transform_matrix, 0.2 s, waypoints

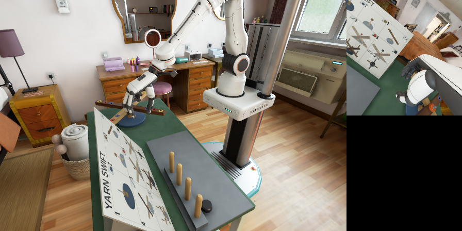R 623 -66 155, 9 2 -100, 99 -7 9, 53, tips 22 29 177, 34 103 178, 9 103 178, -14 57 94, -30 55 85. Base. Camera 882 619 577, -47 -71 -53, -84 55 0
matrix: 0.065 0.994 0.094 0.623 0.998 -0.066 0.016 -0.066 0.022 0.092 -0.995 0.155; gripper: 0.053; thumb: 0.022 0.029 0.177; index: 0.034 0.103 0.178; middle: 0.009 0.103 0.178; ring: -0.014 0.057 0.094; little: -0.030 0.055 0.085
base: 0.000 0.000 0.000

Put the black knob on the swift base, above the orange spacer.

matrix: 0.215 0.969 0.121 0.626 0.976 -0.215 -0.009 -0.024 0.018 0.120 -0.993 0.157; thumb: 0.022 0.029 0.176; ring: -0.014 0.057 0.093; little: -0.030 0.056 0.084
